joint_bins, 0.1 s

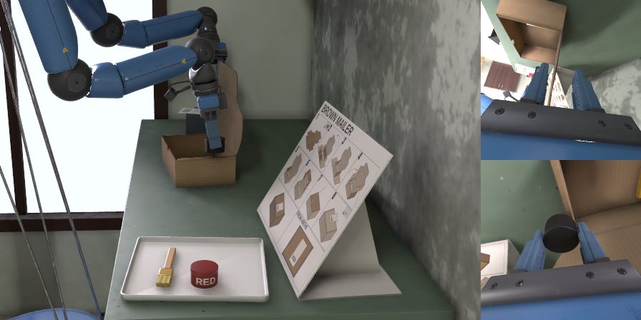R joints -16 8 96 -4 -95 22, 508 -110 127, 17 -2 -99, 11 99 0, 50. L joints 17 28 72 43 -110 -93, 575 216 215, -2 -68 -73, 100 1 -4, 38. Torso joints 777. Base. Camera 160 -1714 593, 24 92 -30, 97 -25 2

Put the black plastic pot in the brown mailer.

119 134 111 126 137 130 129 128 128 128 128 128 128 103 128 128 128 128
